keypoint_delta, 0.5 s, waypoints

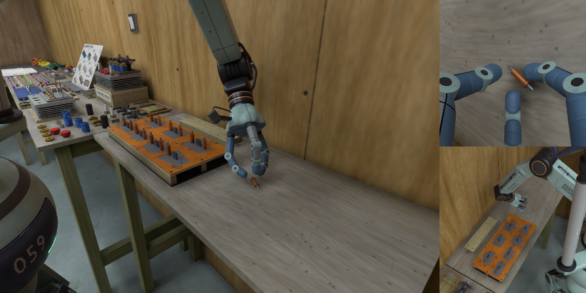R 69 285 492, 13 77 -63, -15 64 75, 27, tips 0 -22 147, 19 10 147, -19 11 146. Base. Camera 289, -1 42 91, 100 2 0

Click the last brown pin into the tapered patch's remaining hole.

R501515496501507508503494492t500507500i495498500m504498500
